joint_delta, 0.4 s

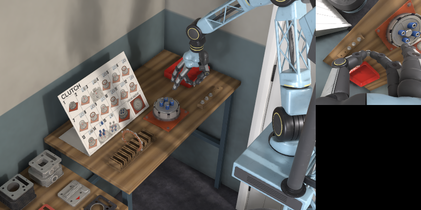R joints 43 23 37 118 -19 45 -42, 600 -111 153, 0 0 -100, 66 75 0, 7, tips 0 -16 175, 30 98 175, 0 14 177, -30 94 176. Torso joints 487. Base. Camera -359 1367 1486, 47 -60 -65, -78 -63 1

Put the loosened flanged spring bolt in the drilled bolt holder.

R462481388504563481876493t500508497i500500500m500488495r500500500 B500500500
